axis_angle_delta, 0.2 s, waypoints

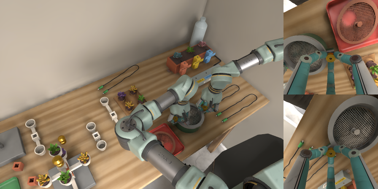R 463 -80 74, 0 0 -100, 95 31 0, 20, tips 0 -17 147, 16 8 147, -16 10 147. L 468 87 75, 0 0 -100, -33 95 0, 20, tips 0 18 147, 16 -10 146, -15 -8 147. Base. Camera 94 461 918, 54 -27 -80, -41 -91 3

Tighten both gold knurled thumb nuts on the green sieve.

right position: 0.1 0.1 0.1; rotation: 0.00 0.00 -1.00 23.0; gripper: 0.4; thumb: 0.0 1.6 -0.8; index: -2.1 -1.1 -1.3; middle: 2.1 -1.3 -1.4
left position: 0.0 0.0 0.0; rotation: 0.00 0.00 -1.00 23.0; gripper: 0.5; thumb: 0.0 -1.3 -0.5; index: -1.4 1.0 -0.7; middle: 1.5 0.8 -0.8
